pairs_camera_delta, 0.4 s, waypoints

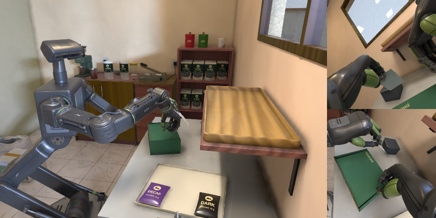R 14 96 1215, -23 87 43, 78 -9 62, 12, tips 15 33 125, 21 60 125, 4 60 125, -13 61 122, -28 63 109. L 64 7 1332, 84 53 16, -55 79 29, 0, tips 15 -42 123, 21 -53 125, 4 -52 125, -13 -47 120, -27 -50 109. Base. Camera 636, 0 -94 -34

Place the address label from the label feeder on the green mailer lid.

R: grip=+1 index index_x=-1 index_y=+0 index_z=-1 middle middle_x=+0 middle_y=+0 middle_z=+0 ring ring_x=+0 ring_y=+0 ring_z=+0 little little_x=+0 little_y=+0 little_z=+0 | L: position x=-71 y=+17 z=-46 rotation rx=+0.0 ry=-6.6 rz=-3.9 thumb thumb_x=+1 thumb_y=-10 thumb_z=-4 index index_x=-1 index_y=+8 index_z=-3 middle middle_x=+0 middle_y=+5 middle_z=-3 ring ring_x=+0 ring_y=+0 ring_z=+0 little little_x=+0 little_y=+0 little_z=+0 | base forward=+0 left=+0 turn_left=+0.0
